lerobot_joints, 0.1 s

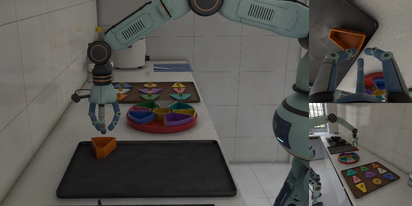R joints 1 62 55 0 57 90, 664 -8 69, 1 0 -100, 0 -100 0, 24, tips 0 -20 146, 17 10 146, -17 10 147. Torso joints 315. Base. Camera 502 1127 514, 0 -95 -30, -100 1 -1
{"j1.pos": 0.7, "j2.pos": 62.5, "j3.pos": 55.4, "j4.pos": 0.0, "j5.pos": 57.1, "j6.pos": 89.6, "grip.pos": 17, "thumb_x.pos": 0.0, "thumb_y.pos": -20.1, "thumb_z.pos": 146.4, "index_x.pos": 17.2, "index_y.pos": 10.1, "index_z.pos": 146.4, "middle_x.pos": -17.3, "middle_y.pos": 10.4, "middle_z.pos": 146.5, "t1.pos": 315.3, "forward.pos": 0.0, "left.pos": 0.0, "turn_left.pos": 0.0}

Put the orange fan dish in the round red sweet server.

{"j1.pos": 0.6, "j2.pos": 63.5, "j3.pos": 54.7, "j4.pos": 0.0, "j5.pos": 56.8, "j6.pos": 89.6, "grip.pos": 10, "thumb_x.pos": 0.0, "thumb_y.pos": -15.1, "thumb_z.pos": 146.4, "index_x.pos": 13.2, "index_y.pos": 8.1, "index_z.pos": 146.4, "middle_x.pos": -13.3, "middle_y.pos": 7.4, "middle_z.pos": 146.5, "t1.pos": 315.3, "forward.pos": 0.0, "left.pos": -0.1, "turn_left.pos": 0.0}
